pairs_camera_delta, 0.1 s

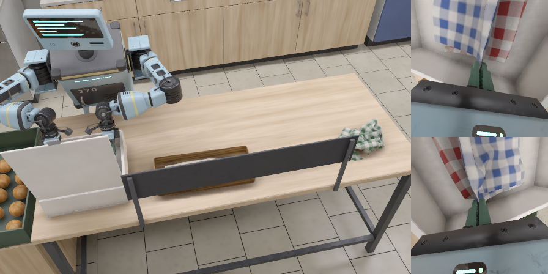R -661 100 1749, 10 88 46, 16 44 -88, 3. L -423 70 1784, 10 88 46, -17 -44 88, 3. Base. Camera 1386, -3 -70 -71

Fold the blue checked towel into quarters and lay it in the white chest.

R: position x=-1 y=+0 z=+7 rotation rx=+0.3 ry=+0.0 rz=+0.1 grip=-3 | L: position x=-1 y=+0 z=+7 rotation rx=+0.4 ry=+0.0 rz=+0.0 grip=+2
